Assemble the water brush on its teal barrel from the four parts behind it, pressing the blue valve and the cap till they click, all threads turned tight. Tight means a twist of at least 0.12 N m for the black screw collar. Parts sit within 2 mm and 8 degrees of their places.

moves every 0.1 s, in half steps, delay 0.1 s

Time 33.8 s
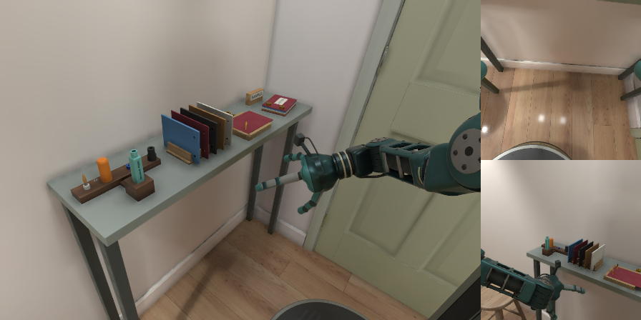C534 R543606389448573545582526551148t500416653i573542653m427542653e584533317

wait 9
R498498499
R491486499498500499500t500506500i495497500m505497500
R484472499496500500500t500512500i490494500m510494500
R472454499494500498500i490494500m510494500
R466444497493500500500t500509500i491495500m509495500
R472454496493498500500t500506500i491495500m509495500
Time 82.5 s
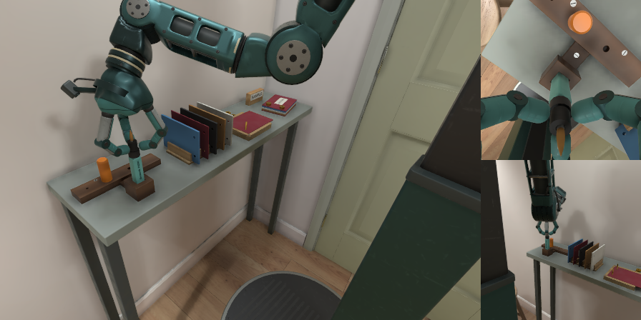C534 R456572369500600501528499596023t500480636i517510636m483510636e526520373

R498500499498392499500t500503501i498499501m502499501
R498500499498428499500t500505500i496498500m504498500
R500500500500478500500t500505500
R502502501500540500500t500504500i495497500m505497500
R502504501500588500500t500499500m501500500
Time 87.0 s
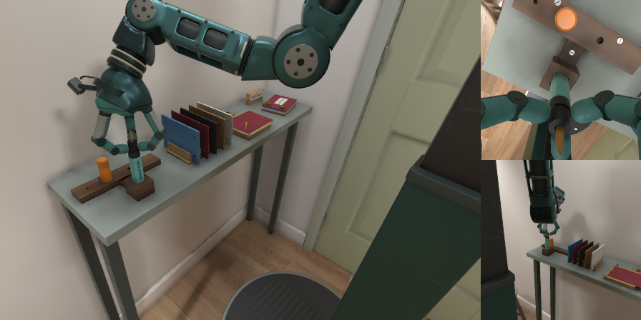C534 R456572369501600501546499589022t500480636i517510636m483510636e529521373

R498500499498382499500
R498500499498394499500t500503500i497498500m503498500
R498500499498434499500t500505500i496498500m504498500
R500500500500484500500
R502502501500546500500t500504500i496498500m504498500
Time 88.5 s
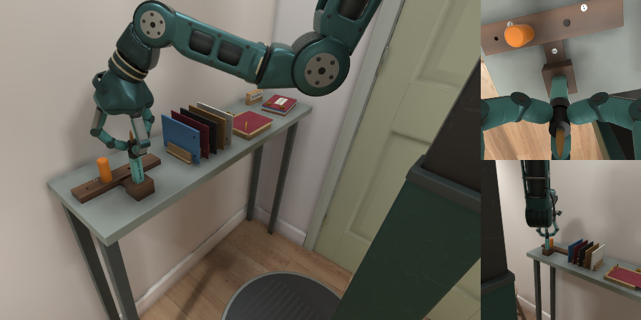C534 R456573369500600500598500518018t500482636i514508636m485509637e539524369

R500498500501410498500
R498498499500388500500i503502500
R497498501498384499500
R497498501498382499500
R497498501498382499500
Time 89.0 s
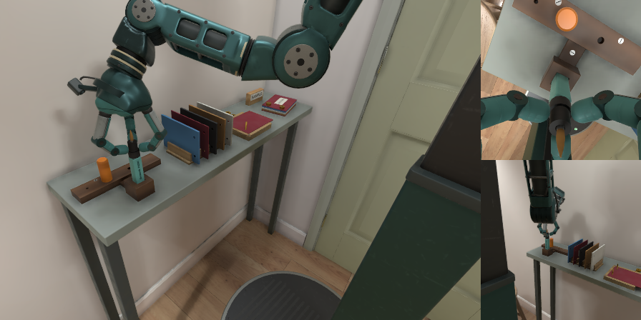C534 R456573369501600501546499589023t500480636i517510636m482510637e529521373

R498500499498382499500
R498500499498394499500t500504500i497498500m503498500
R500500500498434499500t500505500i496498500m505497500
R500500500500484500500t500505500i496498500
R502502501502544501500t500504500i496498500m505497500
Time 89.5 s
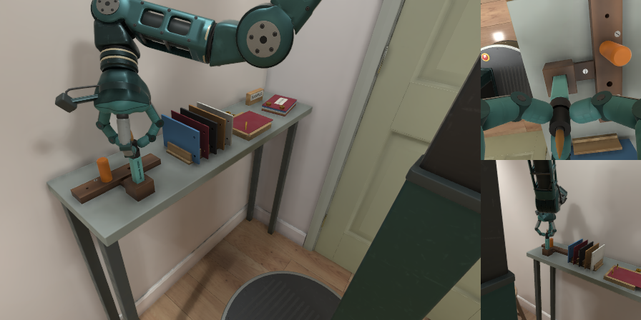C534 R456573369500600500478500598016t500484636i514508636m485508637e517516375

R502502501502590501500t500499500i496497500m500500499
R502502501500614500500t500501498i497498498m503498497
R502502501500618500500t500504497i494497495m507496495
R500502500499618502500t500508495i492495492m511494492
R500500500501618503500t500505497i494496495m507496495
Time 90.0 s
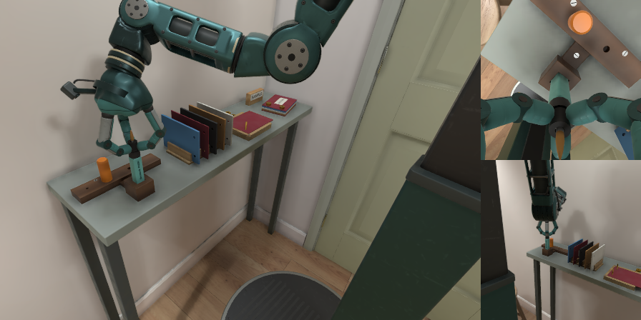C534 R456573369501600500564499577013t500485636i512507636m487508636e531522372

R501500498501616503500t500501500i498499500m501499500
R501500498501606503500t500498501i501500502m498501501
R501500498501568503500t500497501i502501501m498501501
R500500500500516500500t500497500i502501500m497502500
R500500500501456498500t500497500i503502500
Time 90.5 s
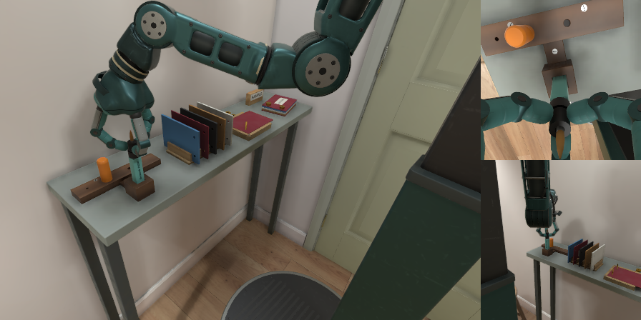C534 R456573369500600500598500518017t500482637i514508637m485509637e539524369

R499498502501410498500
R499498502498388499500i503502500
R498496499497382501500
R498498499498382499500
R497500501500384500500
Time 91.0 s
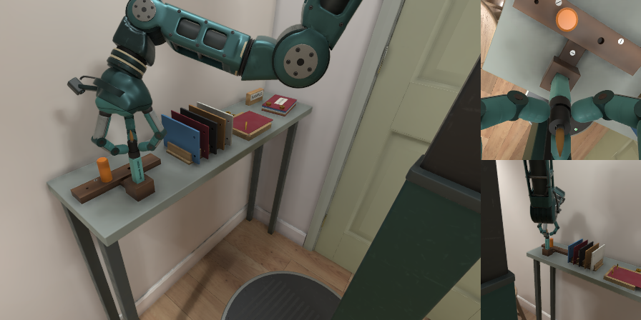C534 R456573369500600501545499589023t500480636i517510637m483510637e529521373

R497500501500384500500
R498500499498394499500t500504500i497498500m503498500
R499498497498432499500t500506500i495497500m505497500
R500500500498484499500
R502502501500546500500t500504500i495497500m505497500
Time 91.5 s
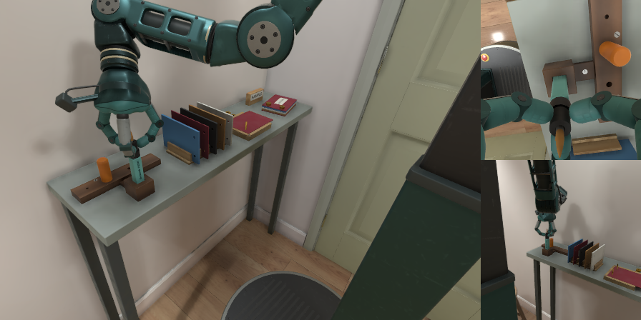C534 R456573369500600500478500598015t500485637i514508637m486508637e517516375

R501504503502592501500t500500499i499499499m501499499
R502504501500612500500t500502497i495497496m505497496
R502504501500618500500t500505495i492495493m509495493
R500502500500618500500t500508495i490494492m511494492
R500500500501608503500t500507496i491495493
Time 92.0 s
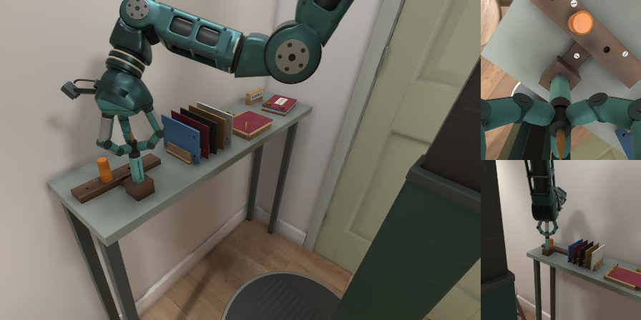C534 R456573369501600500564499577012t500485635i512507636m487507636e531522372

R500500500501566503500i491495494
hold
R500500500500504500500t500505497i493495495m508495494
Rt500504498i494496496m507496496
hold
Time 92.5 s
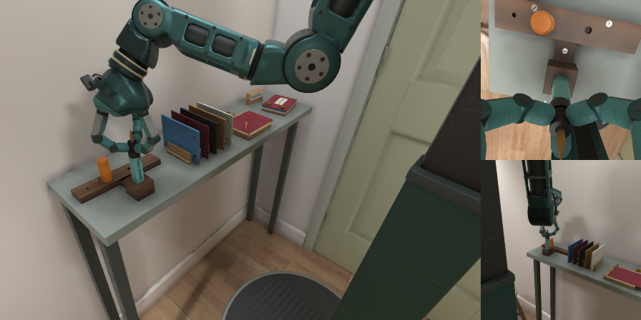C534 R456573369500600500584500554012t500485635i512507636m487507636e536523370

R500500500500510500500t500503498i496497497m505497497
R500500500500550500500t500501499i499499499m502499499
R500500500500580500500t500499500i501500500m499500500
R500500500500562500500t500499500i501501500m499501500
R500500500502516501500t500498500i502501500m498501500
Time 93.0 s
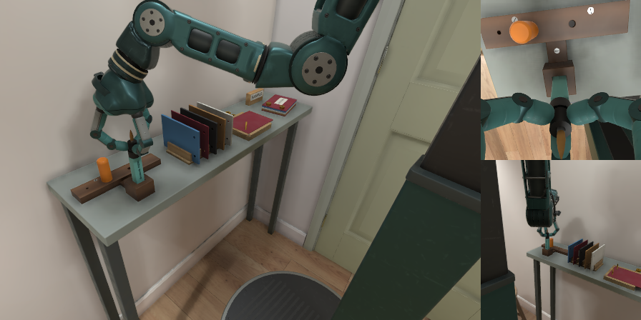C534 R456573369500600500598500518015t500484636i514508636m486508637e538524369

R500500500500456500500t500497500i502501500
R500498500500410500500i502501500m498501500
R499498502500388500500i502501500m498501500
R497498501498384499500t500499500i502501500m498501500
R498498499498384499500
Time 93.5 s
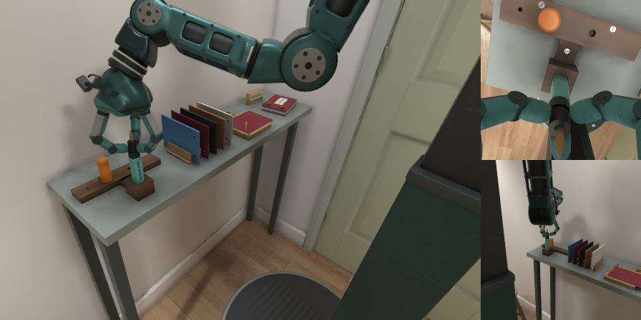C534 R456573369501600501563499578021t500481636i516509636m484509636e532522372

R498498499498382499500
R498500499500382500500t500499501
R498500499498394499500t500503501i497498500m503498500
R500500500498434499500t500505500i496498500m504498500
R500500500498484499500t500505500m504498500
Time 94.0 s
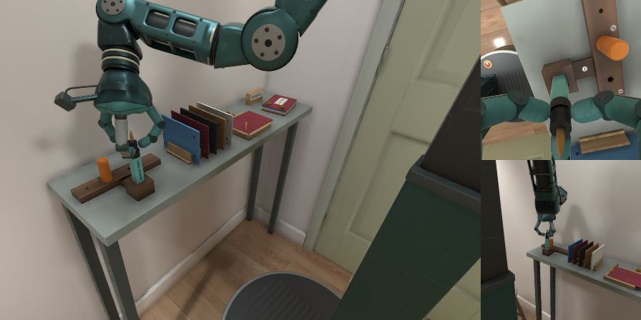C534 R456573369500600500478500598018t500483637i515509636m485509637e517516375

R500502500500544500500t500505500i496498500m504497500
R501502503502590501500t500499500i498499500m500500499
R502502501502614501500t500504497i494496496m507496495
R502502501500618500500t500509493i488493490m513492489
R500502500500618500500t500513491i484491486m517490486
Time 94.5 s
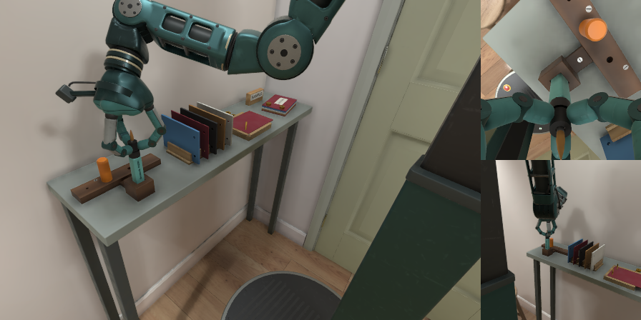C534 R456573369501600501547499588013t500485636i513507636m487507636e528521373

R500500500501606503500
R500500500501566503500m516491487
hold
Rt500508494i489493491m511493492
Ri489494492
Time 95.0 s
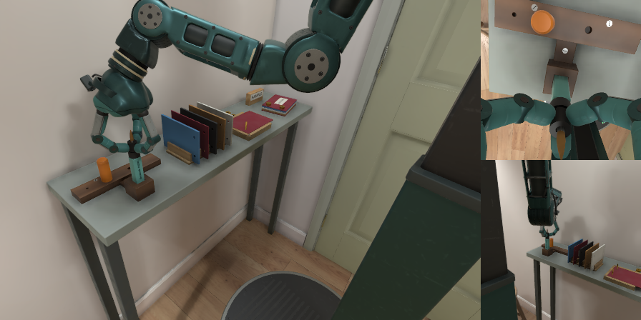C534 R456573369500600500584499555013t500485636i513507636m487507635e536523370

R500500500500502500500t500508495
R500500500500514500500
R500500500500524500500
R500500500500528500500
R500500500499524502500
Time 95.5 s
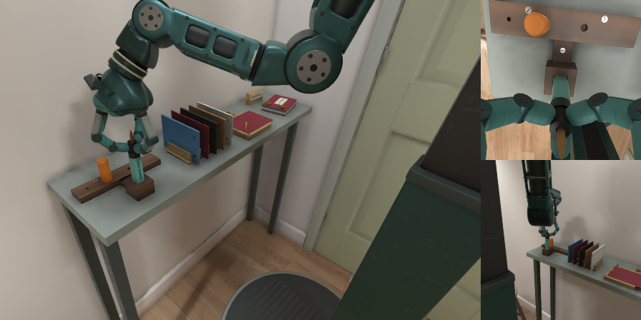C534 R456573369501600500590499543013t500485636i513507636m487507636e537524370

R500500500501516503500
R500500500502506501500
hold
hold
R500500500500524500500t500506496i492495494m508495495
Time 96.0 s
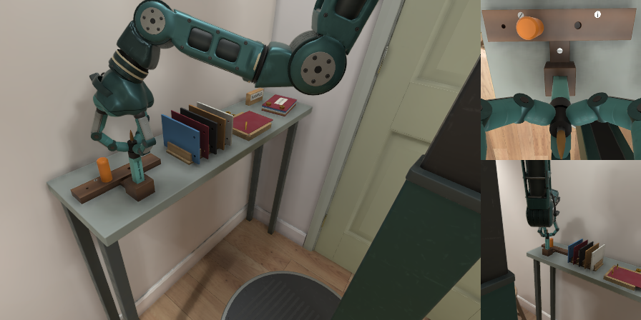C534 R456573369500600501593500537013t500485636i513507636m487507636e538524369

R500500500500544500500t500502499i497498499m502498499
R500500500500536500500t500499500i501500500m499500500
R500500500500508500500t500498500i501501500m499501500
R502498501500458500500t500498500i502501500m499501500
R501498503500414500500t500498500i502501500m498501500
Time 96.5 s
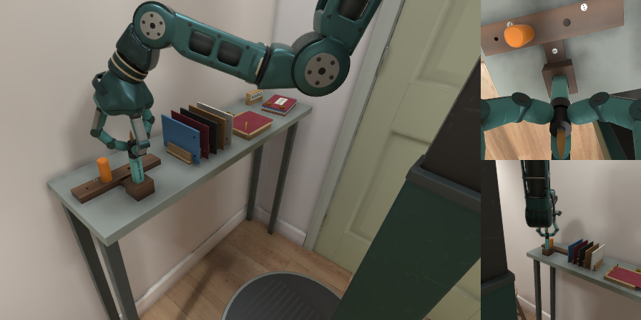C534 R456573369501600500596499527016t500483636i514508636m486508636e538524369

R499498502500388500500t500497500i503502500m497502500
R496498500498384499500
R496498500498382499500m499501500
R497500501498382499500
R498500499500384500500
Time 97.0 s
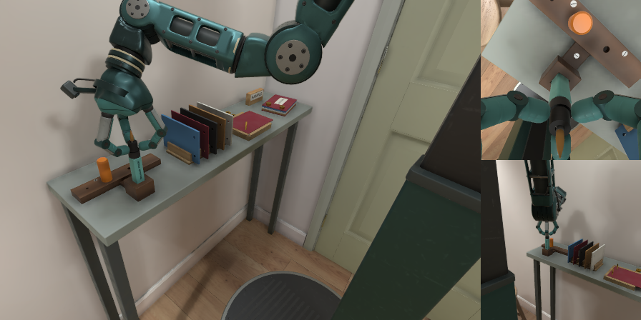C534 R456573369501600501528499596023t500480636i517510636m483510636e525520374

R498498499500392500500t500503500i498499500m502499500
R501498498498428499500t500505500i496498500m504498500
R500500500498478499500
R502504501500540500500t500504500i496498500m504498500
R501504503500588500500t500499500i496498500m499500500
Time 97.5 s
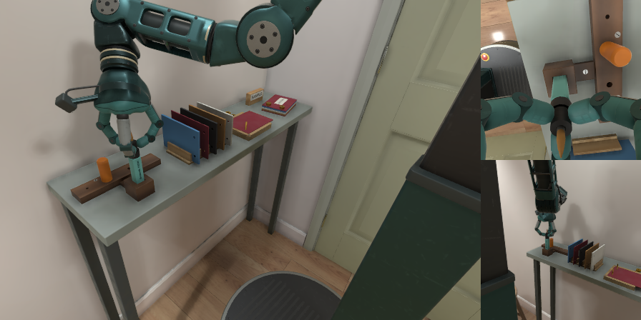C534 R456573369500600500488500599015t500484636i514508637m486508637e519516375

R502504501500612500500t500503498i494497496m506497496
R502502501500618500500t500508494i488493491m512493491
R502502501502618501500t500513491i485491486m517490486
R500500500501610503500m516491488
R500500500501570503500i486492488
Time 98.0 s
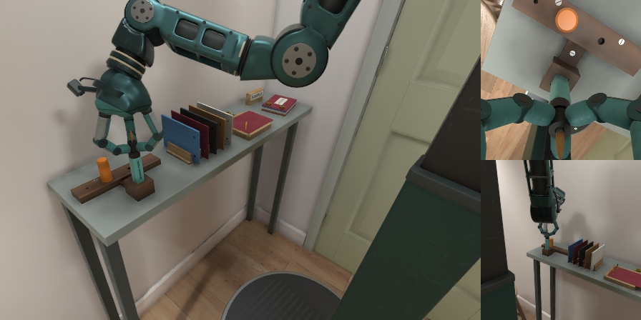C534 R456573369501600500576499565012t500485635i512507635m487508635e534523371

R500500500499530502500t500508495i490494492m511493492
hold
Rt500509494i489493491m512492491
Rt500511492i487492489m514491489
R500500500502502501500t500512492i486491488m515490488
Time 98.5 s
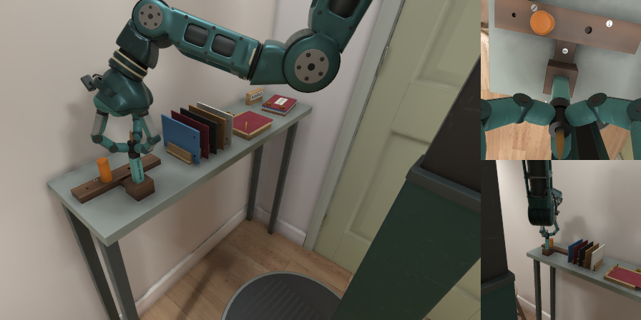C534 R456573369500600500584500554012t500485635i512507635m487508635e536523370

R500500500502512501500m515490488
R500500500500522500500m515490488
R500500500500528500500m515490488
R498500499500526500500t500510493i488493490m513491490
R498500499500516500500t500509494i489493492m511492492
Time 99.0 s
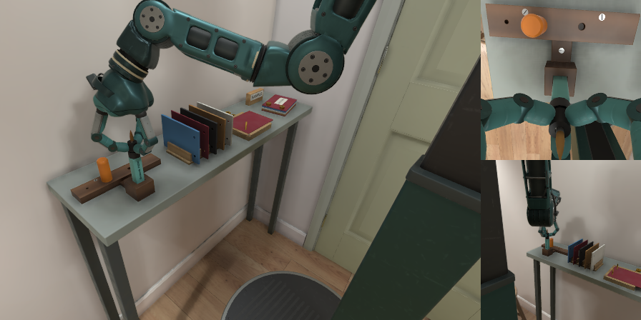C534 R456573369500600500592500539012t500485635i512507635m487508635e537524370

Ri490493492m511492492
Rt500510493i488493490m513491490
Rt500511492i486492488m514490488
Rt500512492i486491488m515490488
R500500500500508500500t500508495i490494493m510493493
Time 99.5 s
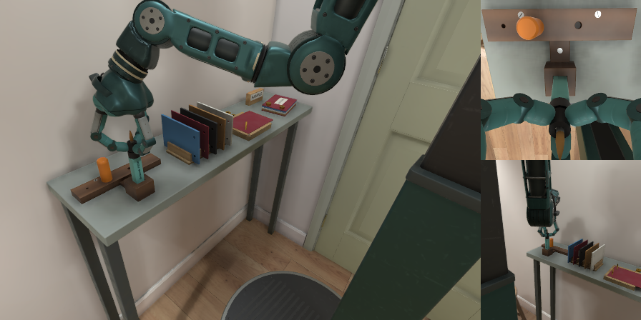C534 R456573369501600500593499537012t500485635i512507635m487508635e537524369

R500500500500528500500t500502499i497498499m503498499
R500500500502542501500t500499500i501500500m499500500
R500500500502532501500t500498500i501501500m499501500
R500500500500500500500t500498500i502501500m498501500
R500498500498448499500t500497500i502501500m498501500
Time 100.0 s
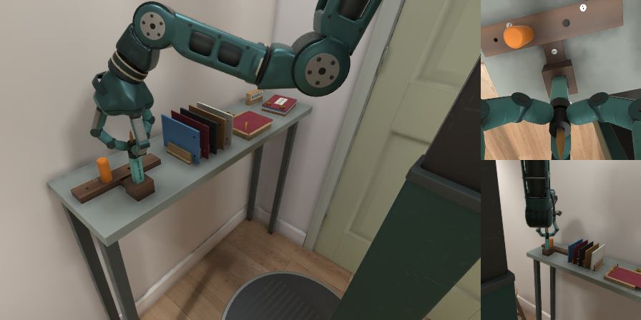C534 R456573369500600500598500519016t500483636i514508636m485508636e539524369

R499498502500406500500i502501499m498501499
R499498502500386500500
R497498501500384500500i503501500m499501500
R497498501498384499500t500499500
R497500501498382499500
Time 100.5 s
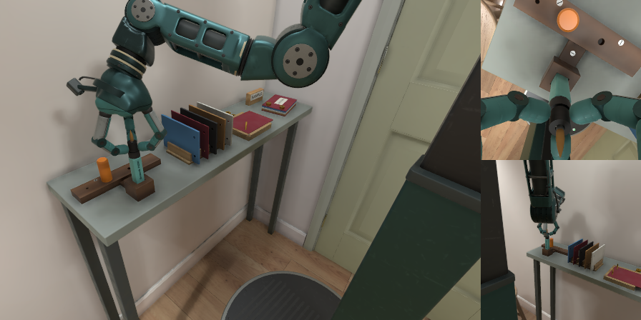C534 R456573369500600501544499590021t500481636i516509636m483510635e528521373

R498500499498384499500
R498500499498396499500t500504501i497498501m502499501
R500500500500438500500t500505501m503498501
R500500500500490500500t500505500i496498500
R502502501500550500500t500505500i495497500m504498500
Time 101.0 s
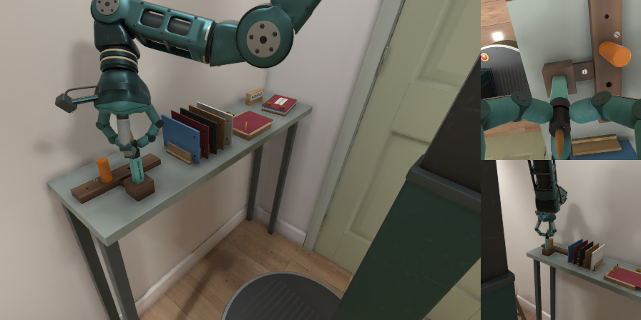C534 R456573369500600500479500598016t500484637i514508637m485509637e517516375

R502502501500594500500t500499500m500500499
R502502501500614500500t500500499i499499499m502499499
R502502501500618500500t500506495i493496494m509495494
R502502501502618501500t500512492i487493488m515491489
R500500500501604503500t500514490i484491486m517490486
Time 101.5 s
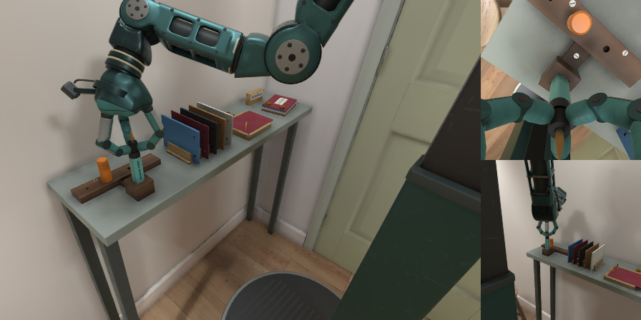C534 R456573369501600500566499575013t500485636i512507636m487508636e532522372

R500500500501562503500t500513491
R500500500501524503500i485491487
hold
hold
R500500500500510500500
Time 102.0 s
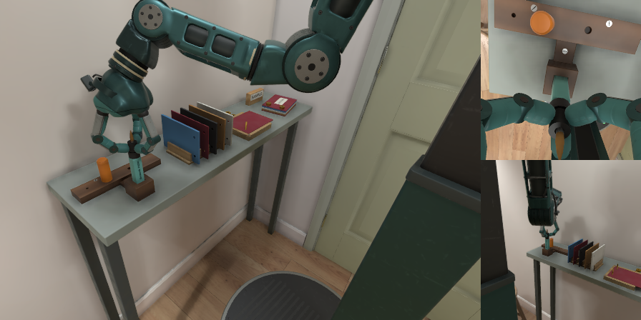C534 R456573369500600500584500554013t500485636i512507636m486508636e536523370

R500500500500522500500
R500500500500528500500
R500500500502526501500
R500500500502518501500
hold
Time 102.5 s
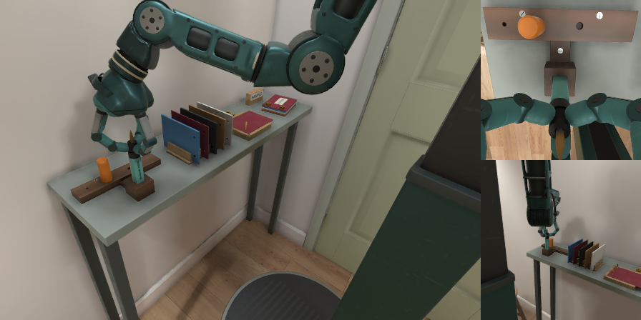C534 R456573369500600500593499537013t500485636i512507636m486508636e537524369

hold
hold
R500500500500524500500t500507496i492495494m509494494
R500500500500542500500t500500499i499500500m501500500
R500498500500536500500t500499500i501500500m499500500
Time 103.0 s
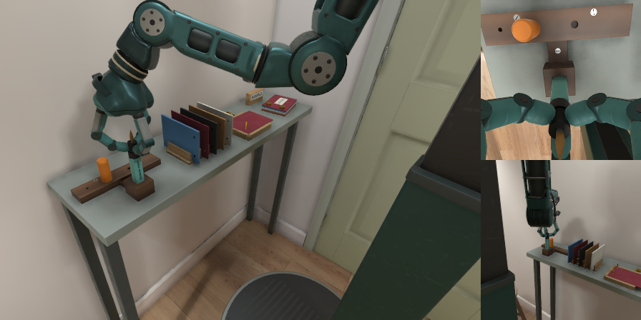C534 R456573369501600500597499523013t500485636i512507636m486508636e538524369

R500498500500510500500t500498500i502501500m499501500
R500498500500460500500t500498500i502501500m498501500
R500498500500412500500t500497499i502501499m498501499
R499498502500388500500i502501500m498501500
R497498501499384502500t500498500i503502500
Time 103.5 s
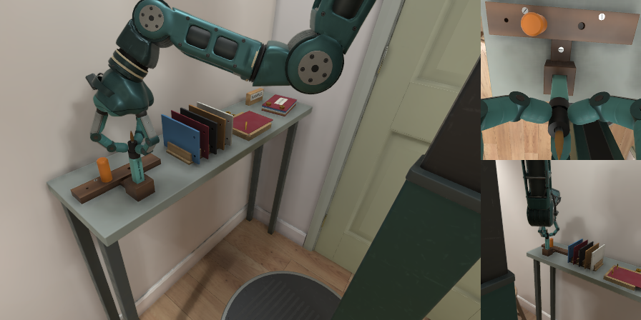C534 R456573369501600501579499562020t500481636i515508636m484509636e535523371

R497498501498384499500
R497500498498382499500
R497500498500384500500
R498500499500390500500t500503500i498499500m502499500
R500498500498428499500t500505500i496498500m504498500
